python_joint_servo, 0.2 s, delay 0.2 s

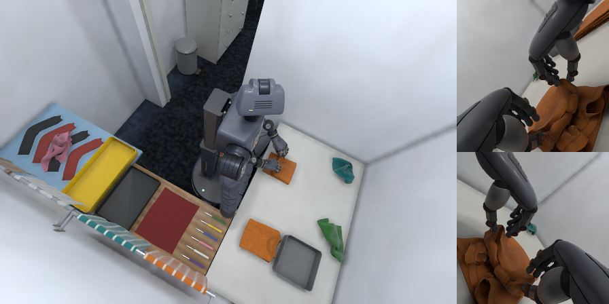R joints 15 27 -88 125 -46 -76 61, 319 22 854, 49 4 -87, 76 46 45, 15, tips 15 32 125, 21 61 125, 4 62 125, -13 62 122, -28 64 109. L joints -43 1 0 134 44 -37 -62, 325 133 855, 48 -11 -87, -69 57 -45, 16, tips 15 -30 124, 21 -62 126, 4 -62 126, -13 -62 122, -27 -64 109. Torso joints 749. Base. Camera 73 -525 2085, -5 39 -92, 91 40 12
right.servo_j([0.257, 0.467, -1.538, 2.174, -0.800, -1.328, 1.070])
right.gripper.move(0.015)
right.move_thumb(0.015, 0.032, 0.125)
right.move_index(0.021, 0.061, 0.125)
right.move_middle(0.004, 0.062, 0.125)
right.move_ring(-0.013, 0.062, 0.122)
right.move_little(-0.028, 0.064, 0.109)
left.servo_j([-0.756, 0.024, -0.005, 2.343, 0.774, -0.645, -1.086])
left.gripper.move(0.016)
left.move_thumb(0.015, -0.030, 0.124)
left.move_index(0.021, -0.062, 0.126)
left.move_middle(0.004, -0.062, 0.126)
left.move_ring(-0.013, -0.062, 0.122)
left.move_little(-0.027, -0.064, 0.109)
torso.move(0.749)
base.move(0.000, 0.000, 0.000)

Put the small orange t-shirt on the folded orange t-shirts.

right.servo_j([0.365, 0.447, -1.379, 2.216, -0.338, -1.362, 0.950])
right.gripper.move(0.000)
right.move_thumb(0.017, 0.049, 0.119)
right.move_index(0.021, 0.052, 0.122)
right.move_middle(0.004, 0.057, 0.124)
right.move_ring(-0.013, 0.056, 0.122)
right.move_little(-0.027, 0.058, 0.109)
left.servo_j([-0.500, 0.003, -0.033, 2.375, 0.450, -1.082, -0.685])
left.gripper.move(0.009)
left.move_thumb(0.015, -0.036, 0.123)
left.move_index(0.021, -0.058, 0.125)
left.move_middle(0.004, -0.060, 0.125)
left.move_ring(-0.013, -0.058, 0.121)
left.move_little(-0.027, -0.060, 0.109)
